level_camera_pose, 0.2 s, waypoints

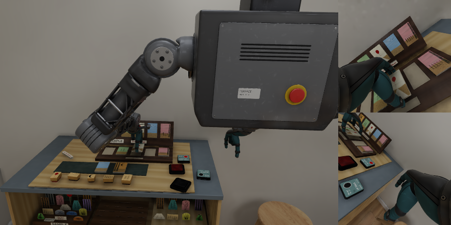R 307 529 1003, 0 100 -1, -30 1 95, 53, tips 15 0 124, 15 93 125, 6 44 74, -10 40 66. L -153 587 1137, -1 100 0, -3 0 -100, 80, tips 15 -1 125, 23 -96 126, 7 -96 126, -10 -42 56. Base. Camera 652, 1 33 95, 100 -2 0
R577632501500600499470501595053t500500500i500500500m500500500r500500500 L462647534499600500497500400080t500500500i500500500m500500500r500500500 B500500500

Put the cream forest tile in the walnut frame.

Rm500501500 L461649538499600500497500400065t501492500i500504500m500504500
